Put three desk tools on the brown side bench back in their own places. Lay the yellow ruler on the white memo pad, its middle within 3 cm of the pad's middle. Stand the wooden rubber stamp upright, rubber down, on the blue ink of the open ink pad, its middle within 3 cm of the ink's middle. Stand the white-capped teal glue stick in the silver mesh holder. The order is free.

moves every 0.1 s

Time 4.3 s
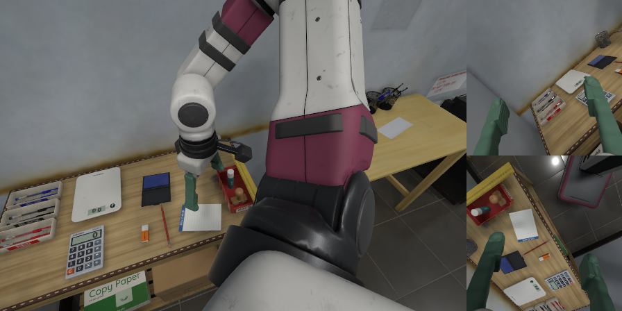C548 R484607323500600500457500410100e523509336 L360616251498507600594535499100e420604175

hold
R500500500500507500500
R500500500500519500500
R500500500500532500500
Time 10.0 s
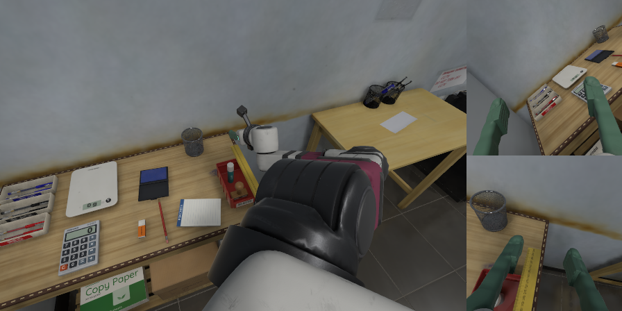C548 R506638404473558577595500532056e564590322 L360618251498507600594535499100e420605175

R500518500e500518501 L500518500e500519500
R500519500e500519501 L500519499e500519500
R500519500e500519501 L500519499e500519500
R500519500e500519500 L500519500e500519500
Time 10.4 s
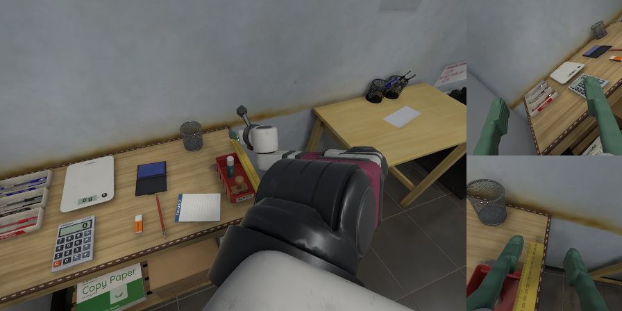C548 R505638404473558577595500533056e563589322 L360618250498507600594535499100e419604175

R500517500e501516501 L500517500e500519500
R500512500e503511504 L500512500e500519498
hold
hold
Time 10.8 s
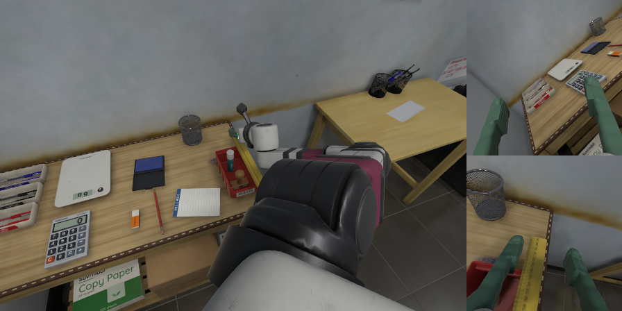C548 R505636404473558577595500533056e564587323 L360616250498507600594535499100e420604175

R501500499
hold
L500501500
R499502501
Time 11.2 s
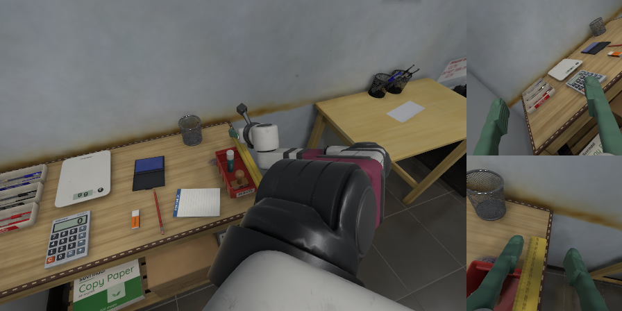C548 R505636404473558577595500533056e564587323 L360616250498507600594535499100e420604175

R496508502500499500500
R493515503
R493521507
R495524509
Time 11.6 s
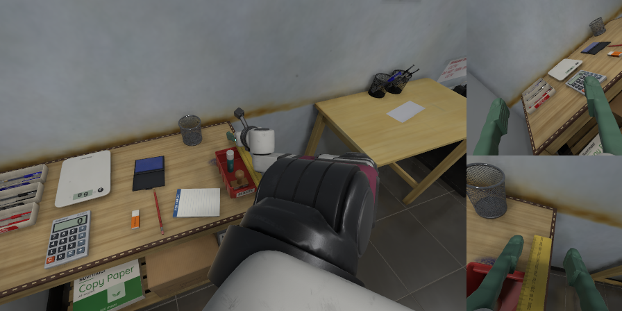C548 R503642406473558577594500533056e559595321 L360616251498507600594535499100e420604175

R496520508
R498513505
R500506502
hold
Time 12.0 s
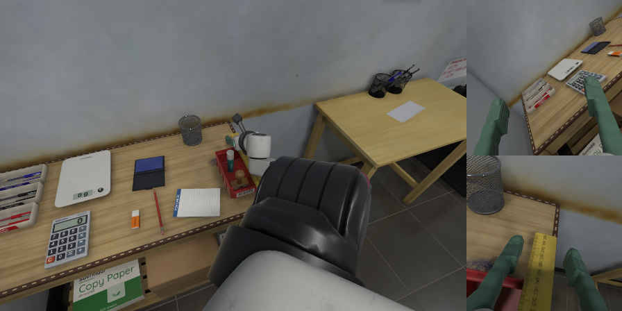C548 R502649408473558577594500533056e554600320 L360617250498507600594535499100e420604175

hold
R500500500
R500500500500500500467
hold
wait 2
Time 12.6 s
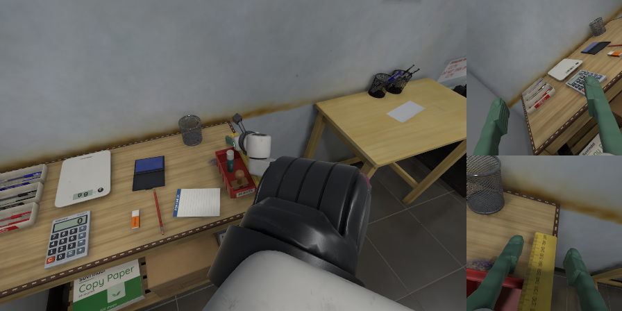C548 R502649408473558577594500533056e554600320 L360617250498507600594535499100e420604175

hold
hold
hold
hold
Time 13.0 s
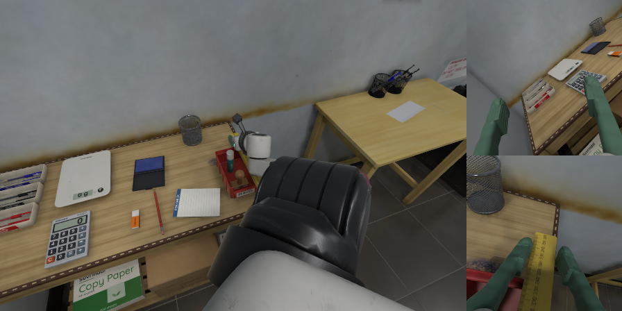C548 R502649408473558577594500533034e554600320 L360616250498507600594535499100e420604175

hold
hold
hold
hold
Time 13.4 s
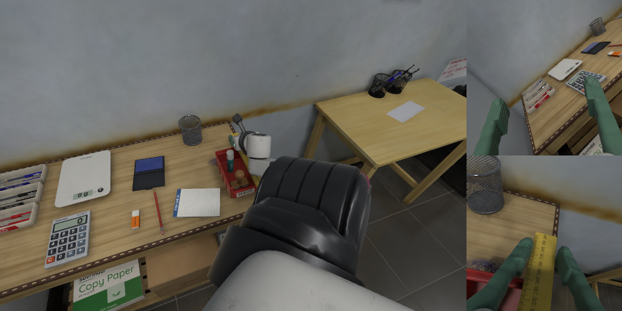C548 R502649408473558577594500533032e554600320 L360617250498507600594535499100e420604175

R500497500
R500486500
R500477500
R500475500
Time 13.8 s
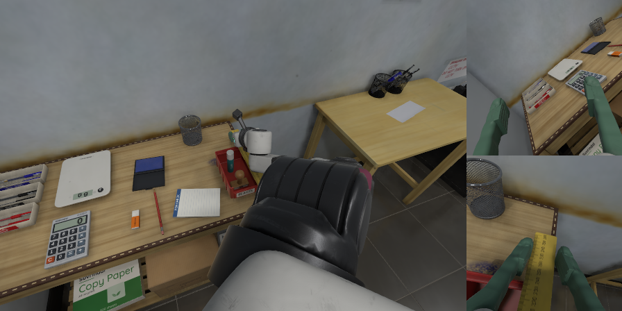C548 R502643408473558577594500533032e557596322 L360617250498507600594535499100e420604175

R500479500
R500488500
hold
hold
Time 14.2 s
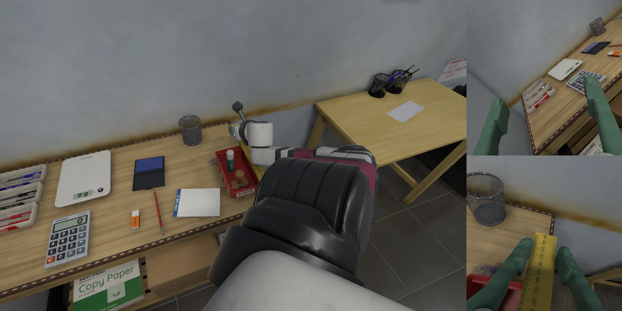C548 R502637408473558577594500533032e560591325 L360617250498507600594535499100e420604175

hold
R489497493500501500500
R477495487500503500500
R466495481500504500500
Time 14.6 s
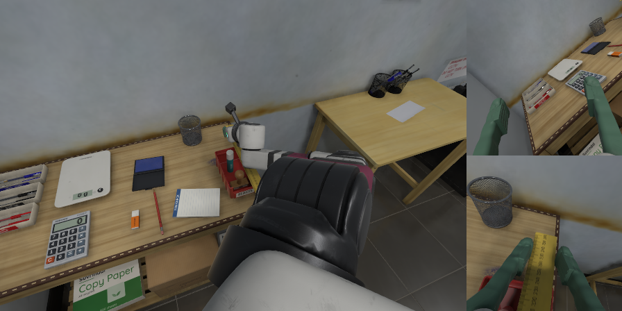C548 R497636405474558577595500531032e557594324 L360616250498507600594535499100e419604175

R459497476501505501500
R456501474501506501500
R457506473501506501500
R459512473500506500500
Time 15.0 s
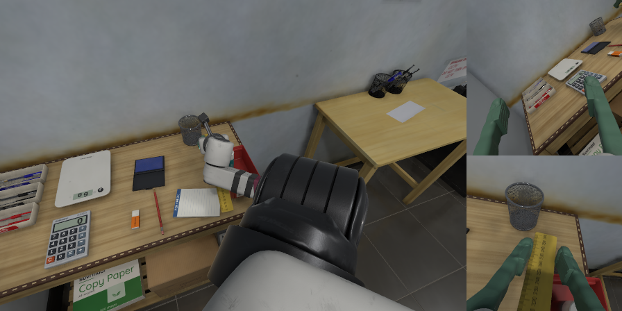C548 R479637394480556580597501523032e540611316 L360617250498507600594535499100e420604175

R462518474500506500500
R470529476499507500500
R479538479498507499500
R489542484498505499500
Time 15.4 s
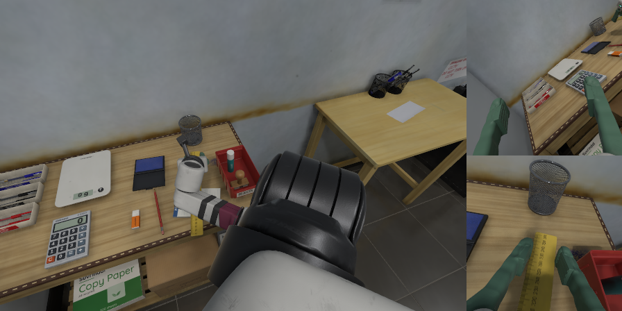C548 R465651383491558581599500511032e520621303 L360617251498507600594535499100e420604175

R496541490499503500500
R500532496499502500500
R501521499499501500514
R500510500
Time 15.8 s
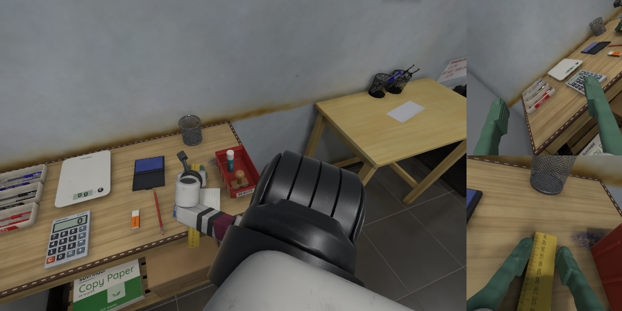C548 R464664381493558581600500508032e515622300 L360617250498507600594535499100e420604175

hold
R501500500
R501500500
hold
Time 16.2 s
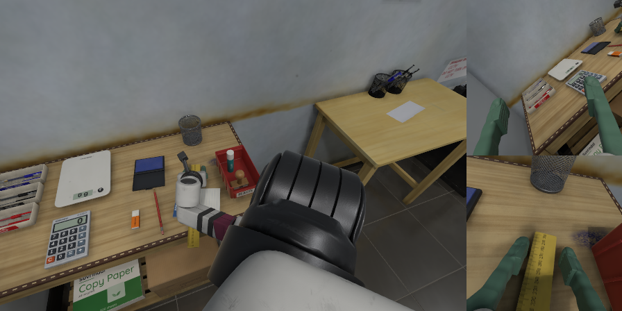C548 R464664381493558581600500509046e515622300 L360617250498507600594535499100e420604175

hold
hold
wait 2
R502487496501499500500
R506474492501498501500
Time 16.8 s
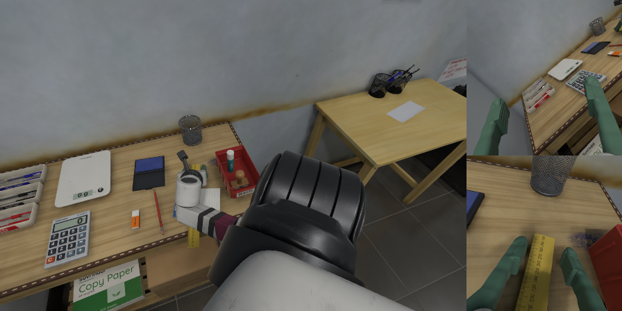C548 R465660380492558581600500510046e516623299 L360617250498507600594535499100e420604174

R515466487502495501500
R524461483504493501497
R533464480504492501500
R539470481504492500496
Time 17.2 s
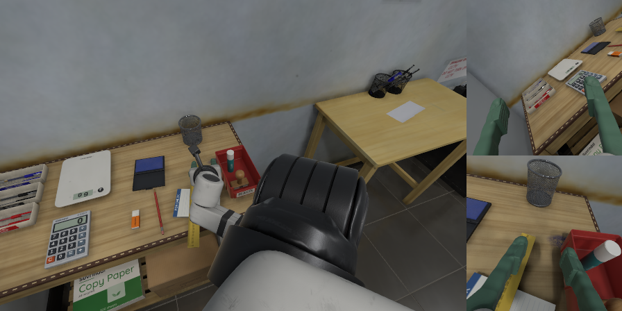C548 R477645372482554582598501521046e532623293 L360617251498507600594535499100e420604175

R544478482503492500500
R548486483502493500500
R549492483500493500500
R547496484499494499500
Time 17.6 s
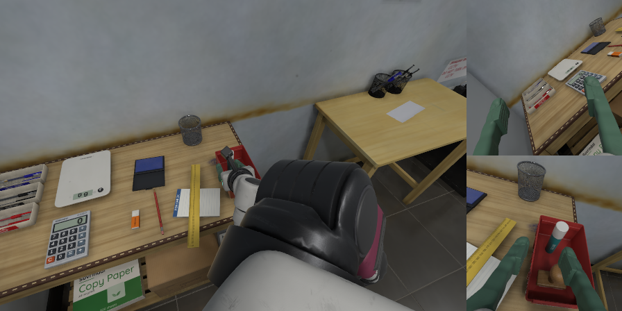C548 R497639364473553580595501532042e558613286 L360616251498507600594535499100e420604175

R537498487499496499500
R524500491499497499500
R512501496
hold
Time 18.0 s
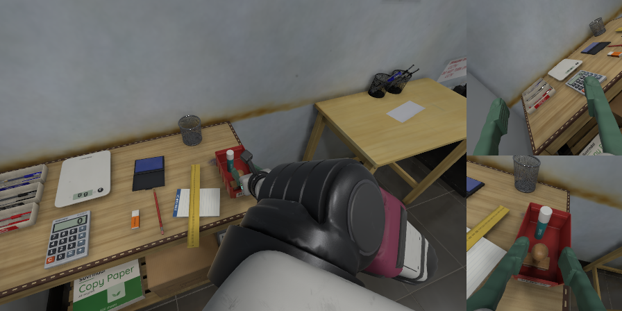C548 R506639361470554579594500535042e572602284 L360616250498507600594535499100e419604175

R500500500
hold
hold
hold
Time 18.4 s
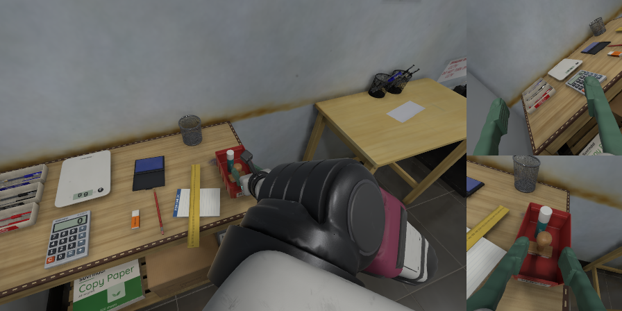C548 R506639361470554579594500535042e572602284 L360617250498507600594535499100e420604175

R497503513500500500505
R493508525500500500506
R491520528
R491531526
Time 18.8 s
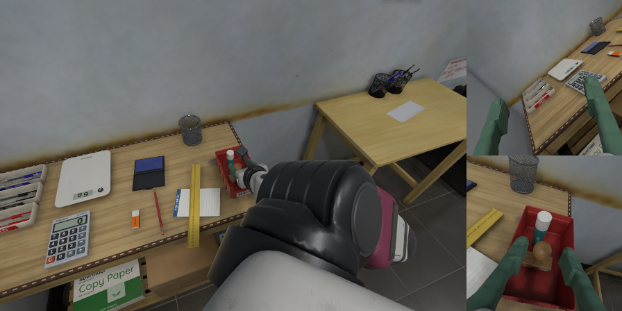C548 R503645371470554579594500535047e569603292 L360617250498507600594535499100e420604174

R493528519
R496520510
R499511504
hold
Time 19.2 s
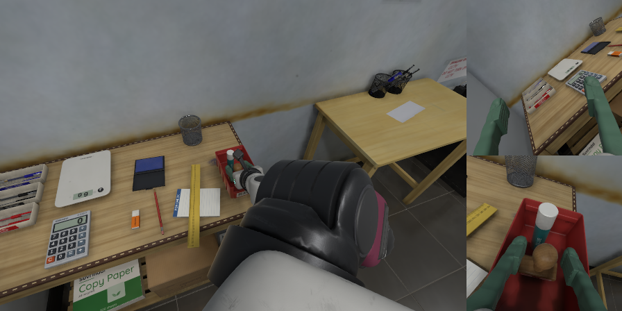C548 R502653375471554579594500535048e563608295 L360617251498507600594535499100e420604175

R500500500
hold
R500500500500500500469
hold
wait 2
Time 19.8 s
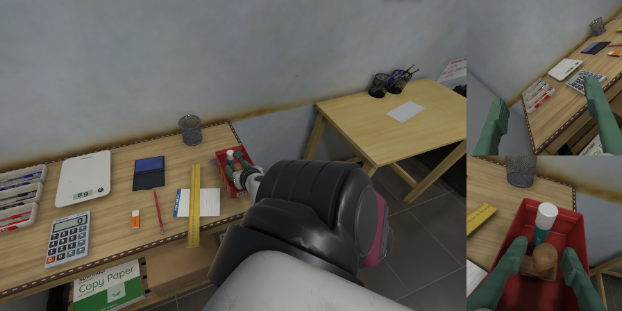C548 R502653375470554579594500535043e563608295 L360617251498507600594535499100e420604175

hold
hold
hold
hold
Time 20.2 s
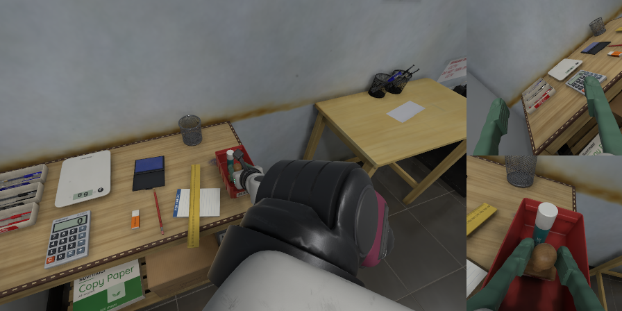C548 R502653375471554579594500535029e563607295 L360617250498507600594535499100e420604175

hold
hold
R500498500
R500488500
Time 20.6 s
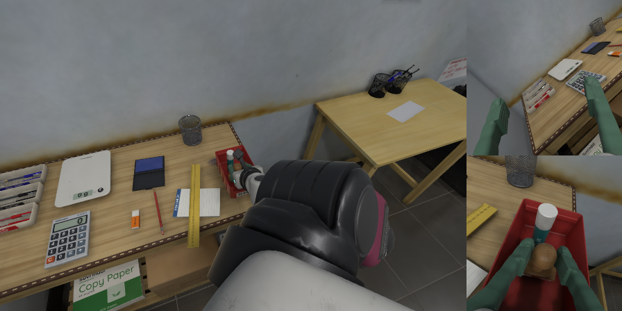C548 R502652375470554579594500535029e563607295 L360617250498507600594535499100e420604175

R500476500
R500465500
R500460500
R500467500
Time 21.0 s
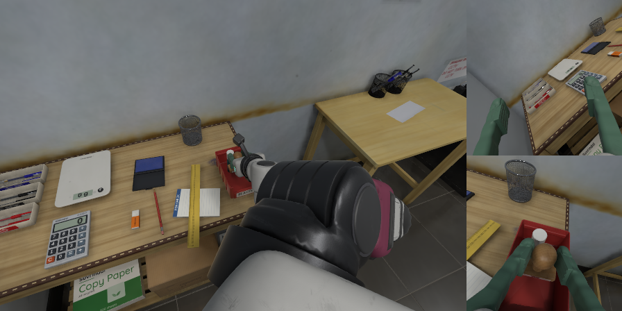C548 R502636375470555578593500536028e569599301 L360617250498507600594535499100e420604175

R500477500501500500500
R500488500
hold
hold
hold
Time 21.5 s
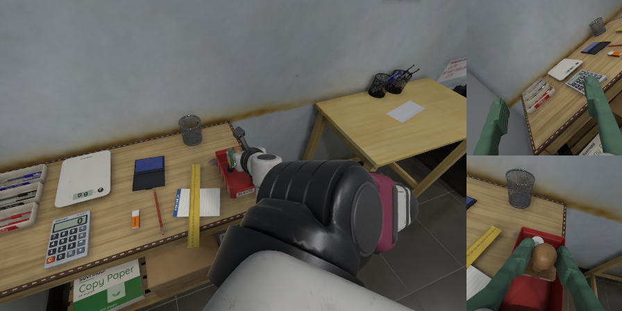C548 R502632375470554579594500535028e572595305 L360617250498507600594535499100e420604175

R488495494498499501500
R475491489497497503500
R462491493497496503500
R451495500499495503500
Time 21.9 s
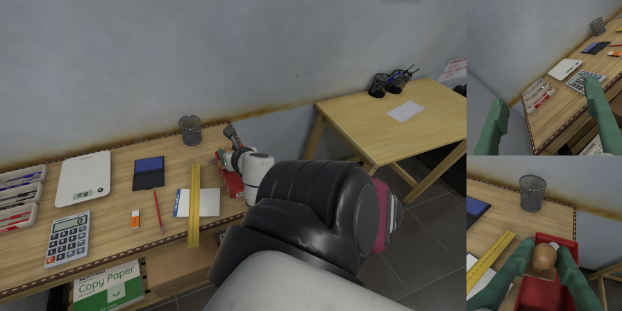C548 R494630372467555576593503538028e565601305 L360616250498507600594535499100e419604175

R446500508500495502500
R447505514502496501500
R449508516502496501500
R449509515502496501500
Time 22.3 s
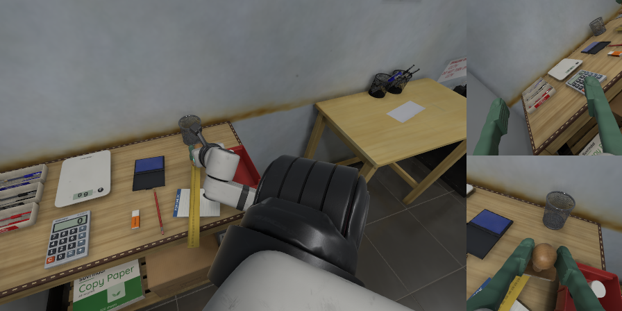C548 R471631377461553575590505544028e542615307 L360617250498507600594535499100e420604175

R450510514502497500500
R450512514502497499500
R449512514501497499500
R449512513500497499500
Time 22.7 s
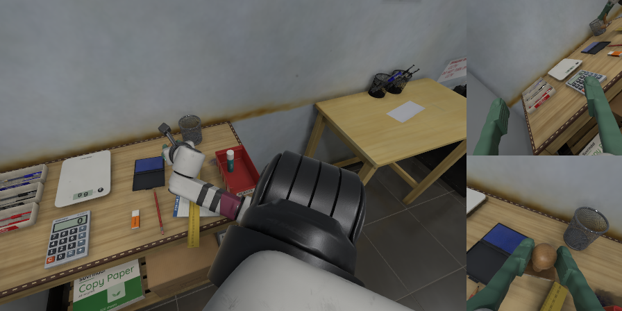C548 R448636383457552574588503548028e517619309 L360617250498507600594535499100e420604175

R450514512500497498500
R451515511500497498500
R456519509500496499500
R465522508500496499500
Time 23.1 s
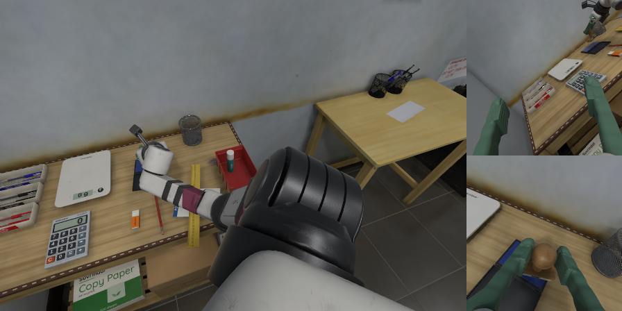C548 R426642389456553572585501552028e496615312 L360617250498507600594535499100e420604175

R481522504
R496519501499499500518
R503512500
hold
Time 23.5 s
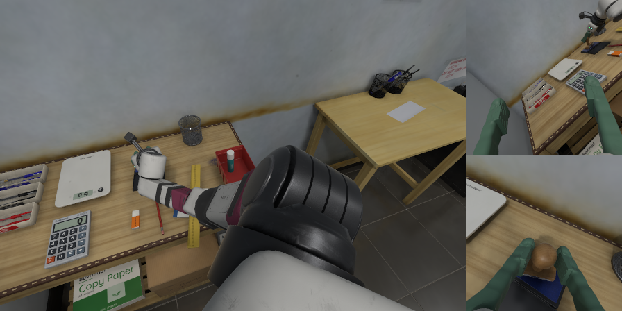C548 R418651390454554570584500555028e489612312 L360617250498507600594535499100e420604175

hold
hold
hold
hold
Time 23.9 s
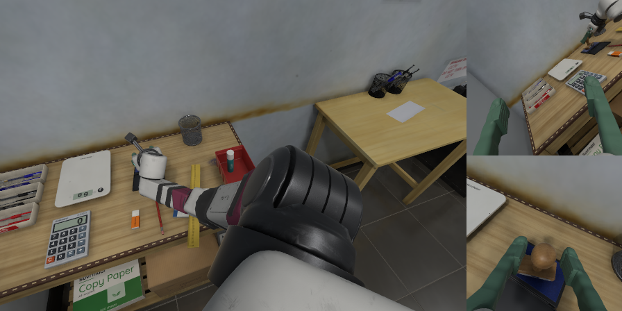C548 R419651390454554570584500555047e489612313 L360617251498507600594535499100e420604175

hold
R503489497
R507478492
R518473486500502501500
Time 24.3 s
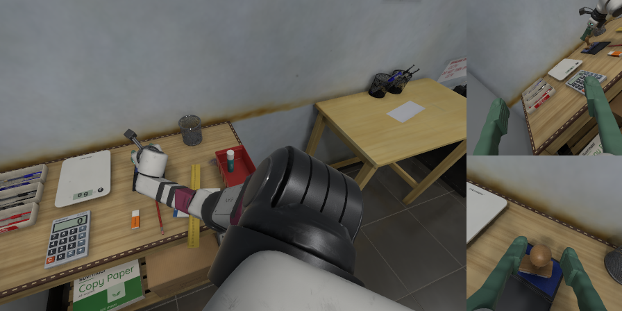C548 R420646389454554570584500555047e493614311 L360617250498507600594535499100e420604175

R529473483500504501500
R539480486499505501500
R546489491499505500500
R550494495499505500500
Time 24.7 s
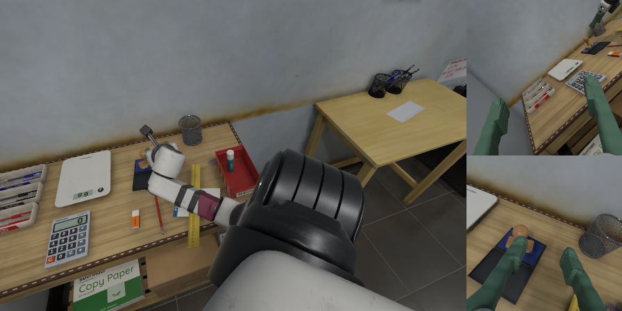C548 R436637383457554573587502549047e508619308 L360617251498507600594535499100e420604175

R551496498499506500503
R551497499499506499500
R551498498499506499500
R551498497499505499500
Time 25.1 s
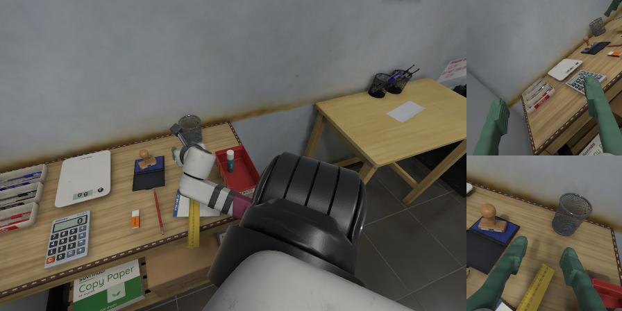C548 R461636381464556575591502542047e528619307 L360617250498507600594535499100e420604175

R551498498499505499500
R551498498499506498500
R551498497498506498500
R550498497498506498500
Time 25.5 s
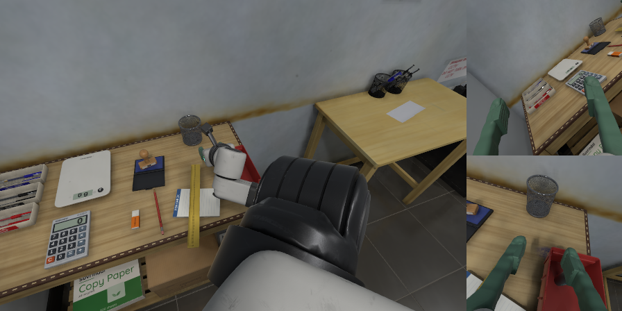C548 R484635379471559576594501534050e549611308 L360617250498507600594535499100e420604175

R546498497499505498500
R535499497499504499500
R524499498499503499500
R512499499
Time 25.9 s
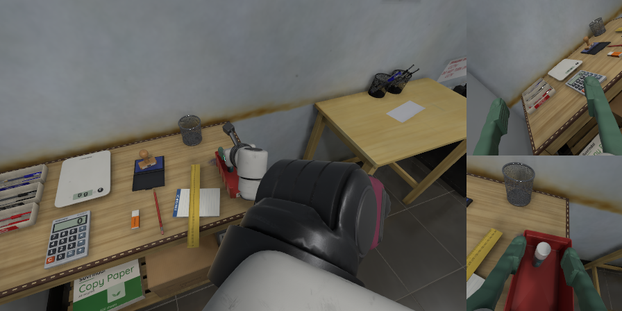C548 R497634378476560576595500530050e564600309 L360616250498507600594535499100e419604175

R503500500
hold
hold
R499507504
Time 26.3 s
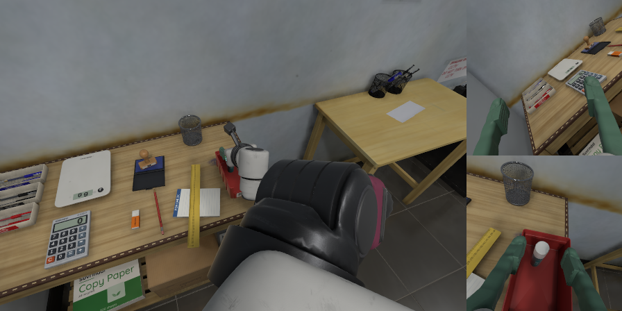C548 R498634379476560576596500530050e565600309 L360617250498507600594535499100e420604175

R497514509
R496519513
R495522514
R496518511
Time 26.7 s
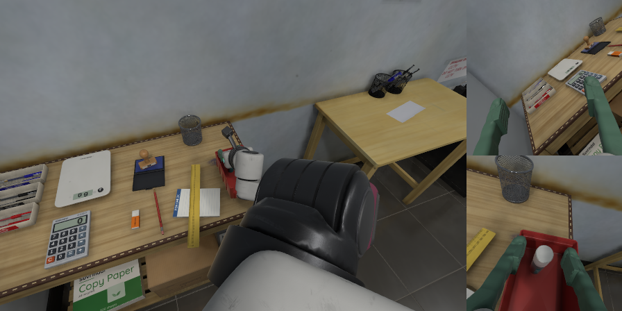C548 R496643384477560576596500529050e560605308 L360617250498507600594535499100e420604175

R498512507
R499506503
hold
hold
R501500500500500500465
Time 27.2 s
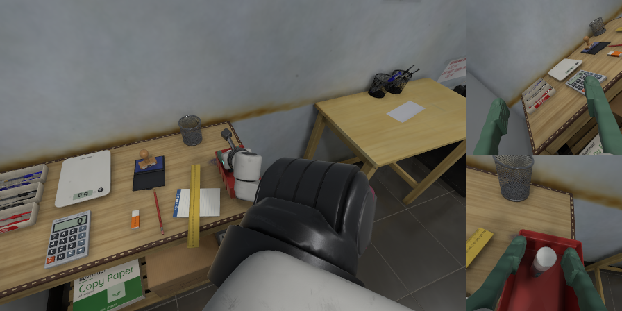C548 R495645385477560576596500529050e557606308 L360617251498507600594535499100e420604175

hold
hold
hold
hold
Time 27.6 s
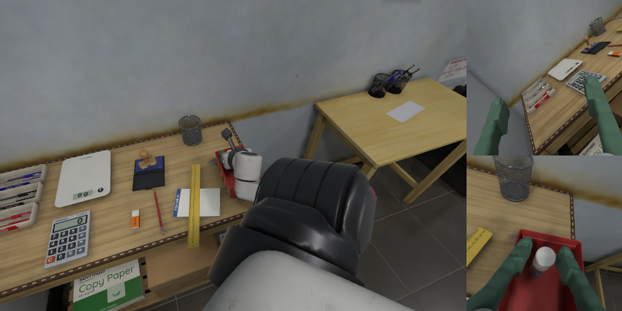C548 R495645386476560576596500529030e557606308 L360617251498507600594535499100e420604175

hold
hold
hold
hold
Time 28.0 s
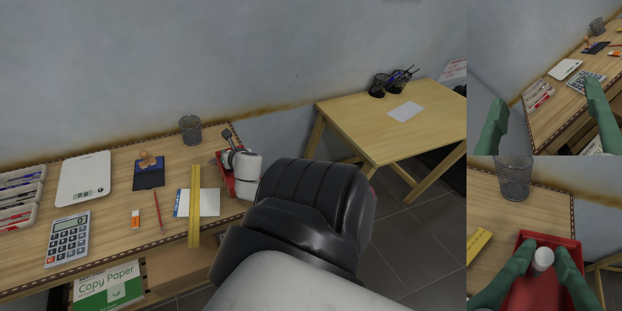C548 R495645386477560576596500529024e557606308 L360617250498507600594535499100e420604175

hold
R500498500
R500490500
R500480500
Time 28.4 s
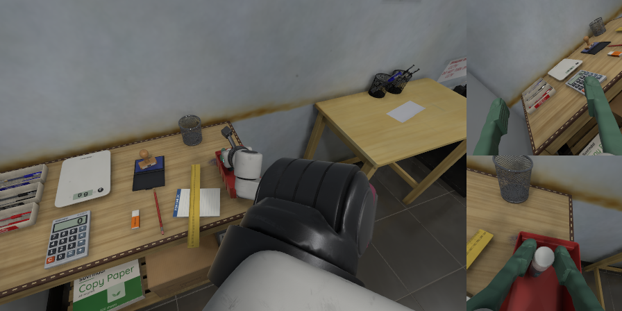C548 R495642385476560576596500529023e558605309 L360617250498507600594535499100e420604175

R500469500
R500461501
R500460501
R500463500
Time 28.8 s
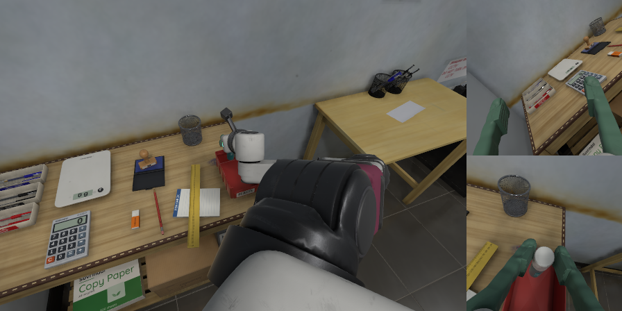C548 R495628386476560576596500530023e564592319 L360617250498507600594535499100e420604175

R499471500
R499481500
R500490500
hold
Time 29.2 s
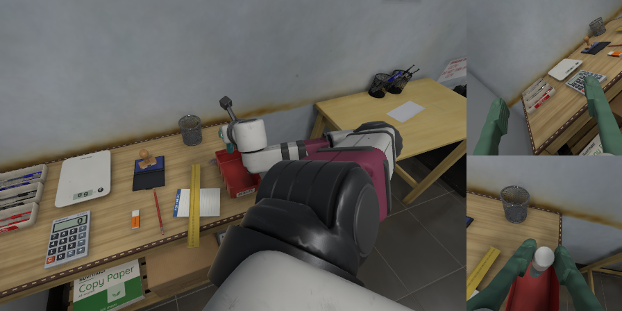C548 R495619385477560576596500530023e566578327 L360617250498507600594535499100e420604175

hold
hold
R492499509
R482498519500499501500
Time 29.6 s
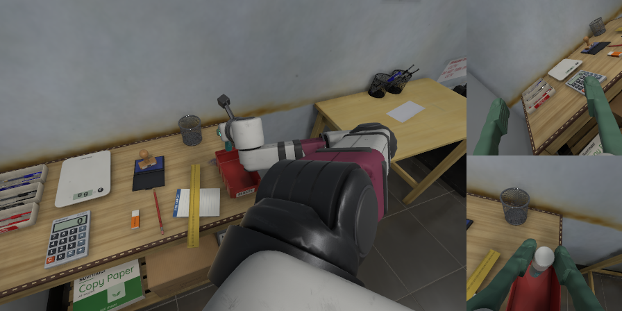C547 R493619389476560576595500530024e565579328 L360616251498507600594535499100e419604175

R473498528501498501500
R468497533501498500500
R465496536501498500500
R465496536501498500500
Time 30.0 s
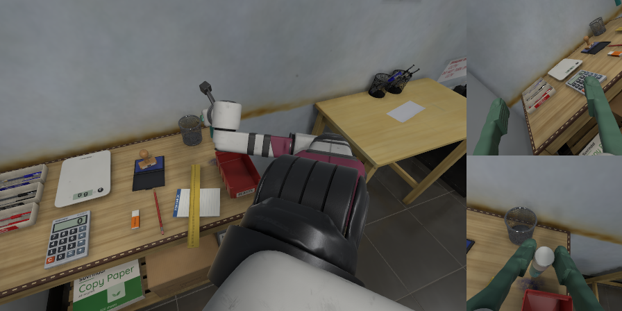C548 R479618403474559576595500532024e550590332 L360617250498507600594535499100e420604175

R465496535501498500500
R464496535500498500500
R464498535500498500500
R465502534500498500500
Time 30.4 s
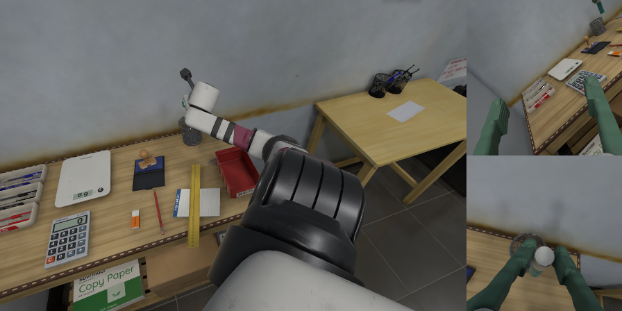C548 R465617417472560575594500535024e526596337 L360617250498507600594535499100e420604175

R470512529500497500500
R477524523
R487535512
R496542502
